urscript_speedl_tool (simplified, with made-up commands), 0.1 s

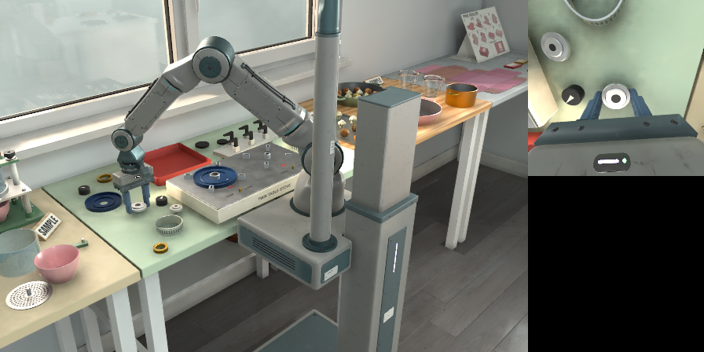R -390 773 1374, 1 100 0, -73 1 -69, 49. Base. Camera 795, -1 44 90, 100 1 0

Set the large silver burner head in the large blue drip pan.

speedl(in_tool([0.016, -0.049, -0.120, 0.00, 0.00, 0.00]), a=5)
rq_move(166)
set_base([0.000, 0.000, 0.00])
